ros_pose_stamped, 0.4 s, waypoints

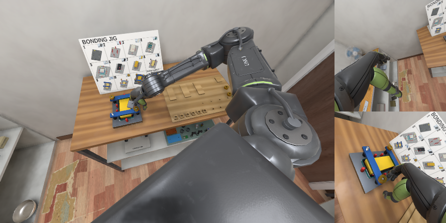R 463 -154 72, 0 0 -100, 97 24 0, 40, tips 15 19 124, 24 75 126, 6 73 125, -10 40 66, -21 39 60. L 402 369 477, 0 0 -100, -100 0 0, 96, tips 15 12 123, 21 -106 124, 4 -106 125, -13 -107 122, -28 -104 102. Base. Head -37 56. Camera 79 -42 579, 45 -33 -83, -60 -80 0
right_pose: {position: {x: 0.4627, y: -0.1542, z: 0.0720}, orientation: {x: 0.615, y: 0.789, z: 0.001, w: 0.000}}
right_gripper: {position: 0.0401}
right_thumb: {thumb_x: 0.0149, thumb_y: 0.0191, thumb_z: 0.1242}
right_index: {index_x: 0.0242, index_y: 0.0752, index_z: 0.1256}
right_middle: {middle_x: 0.0061, middle_y: 0.0732, middle_z: 0.1247}
right_ring: {ring_x: -0.0098, ring_y: 0.0401, ring_z: 0.0660}
right_little: {little_x: -0.0211, little_y: 0.0385, little_z: 0.0596}
left_pose: {position: {x: 0.4016, y: 0.3688, z: 0.4772}, orientation: {x: 0.707, y: -0.707, z: -0.001, w: 0.000}}
left_gripper: {position: 0.0960}
left_thumb: {thumb_x: 0.0151, thumb_y: 0.0120, thumb_z: 0.1231}
left_index: {index_x: 0.0211, index_y: -0.1057, index_z: 0.1242}
left_middle: {middle_x: 0.0040, middle_y: -0.1062, middle_z: 0.1253}
left_ring: {ring_x: -0.0125, ring_y: -0.1069, ring_z: 0.1215}
left_little: {little_x: -0.0281, little_y: -0.1044, little_z: 0.1022}
base: {forward: 0.0000, left: 0.0000, turn_left: 0.000}
head: {pan: -0.637, tilt: 0.981}

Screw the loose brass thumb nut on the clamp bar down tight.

right_pose: {position: {x: 0.4681, y: -0.1134, z: 0.0720}, orientation: {x: 0.615, y: 0.789, z: 0.001, w: 0.003}}
right_gripper: {position: 0.0404}
right_thumb: {thumb_x: 0.0158, thumb_y: 0.0198, thumb_z: 0.1240}
right_index: {index_x: 0.0238, index_y: 0.0748, index_z: 0.1251}
right_middle: {middle_x: 0.0061, middle_y: 0.0742, middle_z: 0.1257}
right_ring: {ring_x: -0.0099, ring_y: 0.0407, ring_z: 0.0657}
right_little: {little_x: -0.0207, little_y: 0.0386, little_z: 0.0596}
left_pose: {position: {x: 0.4020, y: 0.3697, z: 0.4764}, orientation: {x: 0.707, y: -0.707, z: -0.001, w: 0.001}}
base: {forward: 0.0000, left: 0.0000, turn_left: 0.001}
